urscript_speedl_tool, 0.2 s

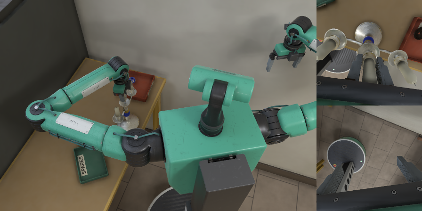R 521 976 919, 0 100 0, 98 0 17, 110. L -181 1174 918, 0 100 1, 18 -1 98, 28. Base. Camera 2207, -1 81 59, 100 1 0

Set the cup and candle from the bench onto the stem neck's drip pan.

speedl(in_tool([0.000, 0.000, 0.000, 0.00, 0.00, 0.00]), a=5) # right
rq_move(0) # right
speedl(in_tool([-0.007, -0.003, 0.003, 0.00, 0.00, 0.00]), a=5) # left
rq_move(213) # left
set_base([0.000, 0.000, 0.00])
